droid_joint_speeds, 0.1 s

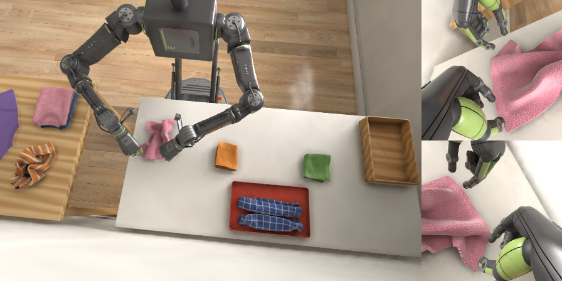R joints 68 50 -74 97 74 -53 4, 534 -170 50, 0 1 -100, 74 68 0, 15, tips 15 26 125, 15 68 126, 6 43 74, -10 40 67, -22 39 60. L joints 74 23 -82 83 79 -52 -7, 533 -17 46, 1 0 -100, -44 90 0, 15, tips 15 -26 124, 15 -68 126, 6 -44 74, -10 -40 66, -21 -39 59. Torso joints 371. Base. Camera 782 202 1125, -29 -3 -96, -11 99 0

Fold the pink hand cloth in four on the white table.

[-0.14, -0.10, -0.07, -0.15, -0.02, 0.13, -0.26, 0.84, 0.000, 0.000, 0.000, 0.000, 0.000, 0.000, 0.000, 0.000, 0.000, 0.000, 0.000, 0.000, 0.000, 0.000, 0.000, -0.14, -0.01, -0.04, -0.08, -0.13, 0.13, 0.03, 0.84, 0.000, 0.000, 0.000, 0.000, 0.000, 0.000, 0.000, 0.000, 0.000, 0.000, 0.000, 0.000, 0.000, 0.000, 0.000, 0.000, 0.000, 0.000, 0.00]
